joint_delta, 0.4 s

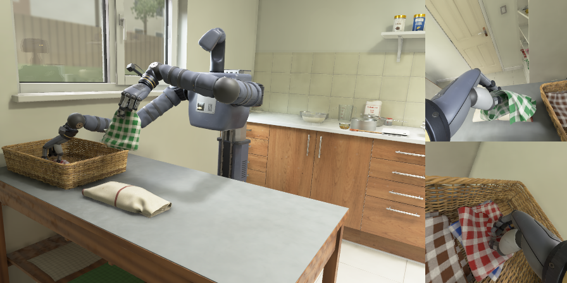R joints 46 24 -21 64 2 -81 54, 688 -393 41, 0 1 -100, 67 -75 0, 17, tips 15 31 124, 23 63 125, 6 63 125, -10 40 66, -21 39 59. L joints 95 22 -81 103 48 -95 107, 599 22 302, 28 -24 -93, -88 -45 -15, 0, tips 14 -35 125, 25 -49 125, 6 -50 126, -10 -43 56, -22 -42 51. Torso joints 680. Base. Camera 1270 1048 463, -74 -64 -21, -66 75 4

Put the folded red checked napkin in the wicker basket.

R499499500496499506501499t500500500i500500500m500500500r500500500l500500500 Lt506457477i491520489m498520488r500500500l500500500 B500500500
